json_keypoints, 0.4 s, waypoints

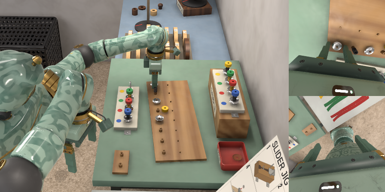R 348 32 231, 0 0 -100, 0 -100 0, 110. L 349 664 29, -1 -1 -100, 32 -95 0, 42. Base. Camera 746 -656 1014, -25 75 -61, 95 32 1
{"right": {"points": [347.9, 32.1, 350.8, 347.9, 97.0, 230.8, 347.9, -33.0, 230.9]}, "left": {"points": [349.8, 665.3, 149.4, 358.8, 635.1, 29.5, 339.0, 693.9, 29.3]}, "base": [0.0, 0.0, 0.000]}

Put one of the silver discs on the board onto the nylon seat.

{"right": {"points": [348.1, 31.9, 350.8, 348.1, 96.9, 230.8, 348.0, -33.1, 230.8]}, "left": {"points": [349.5, 664.9, 148.6, 354.3, 647.4, 28.7, 343.1, 680.8, 28.5]}, "base": [0.2, 0.0, 0.000]}
